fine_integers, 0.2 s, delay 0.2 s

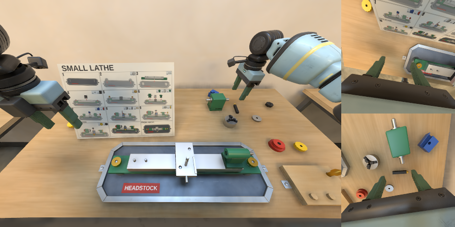R 648 -320 116, 1 1 -100, 100 3 1, 70. L 397 299 192, 1 0 -100, 1 -100 0, 69. Base. Head 0 46. Camera 198 2 441, 69 0 -72, 0 -100 0
64801,-32022,11576,-21806,-22574,-248,6986,39654,29886,19158,31406,119,184,6870,0,0,0,8,8084

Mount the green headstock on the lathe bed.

64808,-32134,11532,-21801,-22567,-260,6986,39664,29767,19182,31416,117,181,6870,857,4716,-5,-1,8085
